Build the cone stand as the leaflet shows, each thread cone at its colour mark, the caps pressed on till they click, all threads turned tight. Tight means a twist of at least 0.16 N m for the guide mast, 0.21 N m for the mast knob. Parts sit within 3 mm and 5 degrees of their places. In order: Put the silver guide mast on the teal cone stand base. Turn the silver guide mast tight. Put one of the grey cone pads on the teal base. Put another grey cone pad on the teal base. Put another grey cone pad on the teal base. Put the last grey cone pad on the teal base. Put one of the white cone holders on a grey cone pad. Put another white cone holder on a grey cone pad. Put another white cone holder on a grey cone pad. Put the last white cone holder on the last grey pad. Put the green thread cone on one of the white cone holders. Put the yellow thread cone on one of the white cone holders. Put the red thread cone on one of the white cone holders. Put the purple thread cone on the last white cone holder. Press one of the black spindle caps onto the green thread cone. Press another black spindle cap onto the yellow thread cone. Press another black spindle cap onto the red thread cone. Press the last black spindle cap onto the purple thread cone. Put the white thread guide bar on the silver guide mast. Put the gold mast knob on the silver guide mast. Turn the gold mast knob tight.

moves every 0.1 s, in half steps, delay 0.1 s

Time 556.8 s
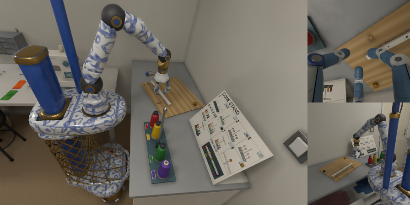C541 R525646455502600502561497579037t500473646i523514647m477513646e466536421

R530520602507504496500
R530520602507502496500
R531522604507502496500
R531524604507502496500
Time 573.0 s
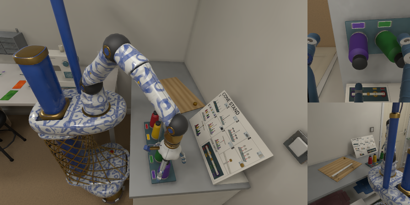C541 R527650330500600500541500591142t500421647i569540647m431540647e473548377

R487436534t500512500i491494499m509495499
R479424554501502501500t500508500i492495499m508495499
R475420570503502503500t500505500i491495500m509495500
R477424577503502503500t500504500i490494500m510494500
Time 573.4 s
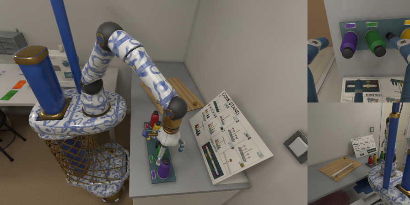C541 R523635341500600501542499591115t500434647i557533647m443533647e465539386

R480432585503502503500t500505500i490494500m510494500
R483442591503502506500t500507500i490494500m510494500
R487456598503502506500t500508500i490494500m510494500
R490468604502502504500t500508500i490494499m510494499
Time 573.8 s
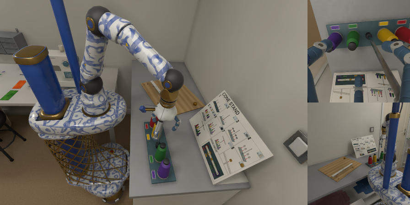C541 R519622360498600502544499590091t500442647i544525647m456525647e455533398

R494480608502502504500t500508500i490494494m510494494
R497492610t500508500i489494490m510494490
R502504612503498503500t500508500i489494488m511494488
R504514612503496503500t500511495i496498494m504498494
